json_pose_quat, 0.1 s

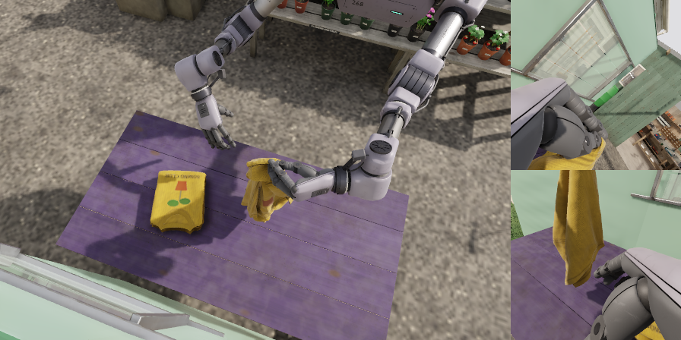R 530 -332 232, -17 47 -87, 94 34 0, 96, tips 15 -12 123, 26 105 124, 5 106 125, -16 106 122, -40 102 103. L 712 -138 470, -34 -94 -9, -94 34 0, 0, tips 11 -47 123, 21 -50 126, 5 -51 128, -11 -47 122, -28 -49 110. Base. Camera 1029 -83 1138, -39 -12 -91, -33 94 1
{"right": {"position": [0.530, -0.332, 0.232], "rotation": [0.212, -0.556, -0.790, -0.149], "gripper": 0.096, "thumb": [0.015, -0.012, 0.123], "index": [0.026, 0.105, 0.124], "middle": [0.005, 0.106, 0.125], "ring": [-0.016, 0.106, 0.122], "little": [-0.040, 0.102, 0.103]}, "left": {"position": [0.712, -0.138, 0.470], "rotation": [0.552, 0.422, -0.605, 0.389], "gripper": 0.000, "thumb": [0.011, -0.047, 0.123], "index": [0.021, -0.050, 0.126], "middle": [0.005, -0.051, 0.128], "ring": [-0.011, -0.047, 0.122], "little": [-0.028, -0.049, 0.110]}, "base": [0.000, 0.000, 0.000]}

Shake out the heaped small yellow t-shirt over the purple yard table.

{"right": {"rotation": [0.213, -0.555, -0.790, -0.148]}, "left": {"position": [0.712, -0.138, 0.471], "rotation": [0.551, 0.423, -0.605, 0.389], "gripper": 0.001, "thumb": [0.021, -0.082, 0.102], "index": [0.019, -0.026, 0.113], "middle": [0.005, -0.035, 0.118], "ring": [-0.011, -0.048, 0.122], "little": [-0.029, -0.050, 0.110]}}
